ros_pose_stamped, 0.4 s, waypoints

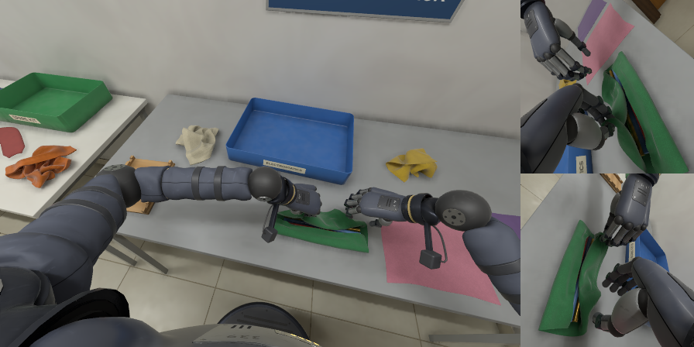R 425 -217 111, 21 -5 -98, 31 95 2, 43, tips 15 18 124, 21 76 125, 4 76 125, -13 76 122, -28 79 109. L 431 -56 88, 31 0 -95, -6 100 -1, 0, tips 15 -45 122, 21 -58 125, 4 -56 125, -12 -53 121, -27 -55 109. Base. Head 10 52. Camera 124 13 641, 60 11 -79, 17 -98 0
right_pose: {position: {x: 0.4246, y: -0.2168, z: 0.1114}, orientation: {x: 0.159, y: 0.981, z: -0.006, w: 0.110}}
right_gripper: {position: 0.0426}
right_thumb: {thumb_x: 0.0147, thumb_y: 0.0181, thumb_z: 0.1241}
right_index: {index_x: 0.0213, index_y: 0.0757, index_z: 0.1252}
right_middle: {middle_x: 0.0036, middle_y: 0.0757, middle_z: 0.1249}
right_ring: {ring_x: -0.0127, ring_y: 0.0762, ring_z: 0.1218}
right_little: {little_x: -0.0277, little_y: 0.0787, little_z: 0.1093}
left_pose: {position: {x: 0.4306, y: -0.0561, z: 0.0880}, orientation: {x: -0.031, y: 0.987, z: -0.003, w: 0.157}}
left_gripper: {position: 0.0000}
left_thumb: {thumb_x: 0.0145, thumb_y: -0.0450, thumb_z: 0.1215}
left_index: {index_x: 0.0212, index_y: -0.0576, index_z: 0.1247}
left_middle: {middle_x: 0.0045, middle_y: -0.0563, middle_z: 0.1248}
left_ring: {ring_x: -0.0122, ring_y: -0.0535, ring_z: 0.1214}
left_little: {little_x: -0.0272, little_y: -0.0553, little_z: 0.1089}
base: {forward: 0.0000, left: 0.0000, turn_left: 0.000}
head: {pan: 0.175, tilt: 0.909}

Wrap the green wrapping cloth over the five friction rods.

right_pose: {position: {x: 0.4218, y: -0.2178, z: 0.1225}, orientation: {x: 0.294, y: 0.954, z: -0.005, w: 0.064}}
right_gripper: {position: 0.0566}
right_thumb: {thumb_x: 0.0146, thumb_y: 0.0118, thumb_z: 0.1241}
right_index: {index_x: 0.0214, index_y: 0.0823, index_z: 0.1252}
right_middle: {middle_x: 0.0036, middle_y: 0.0824, middle_z: 0.1249}
right_ring: {ring_x: -0.0127, ring_y: 0.0828, ring_z: 0.1218}
right_little: {little_x: -0.0278, little_y: 0.0846, little_z: 0.1094}
left_thumb: {thumb_x: 0.0168, thumb_y: -0.0534, thumb_z: 0.1182}
left_index: {index_x: 0.0210, index_y: -0.0512, index_z: 0.1221}
left_middle: {middle_x: 0.0042, middle_y: -0.0541, middle_z: 0.1234}
left_ring: {ring_x: -0.0123, ring_y: -0.0534, ring_z: 0.1214}
left_little: {little_x: -0.0271, little_y: -0.0553, little_z: 0.1089}
base: {forward: 0.0001, left: 0.0000, turn_left: 0.000}
head: {pan: 0.177, tilt: 0.909}
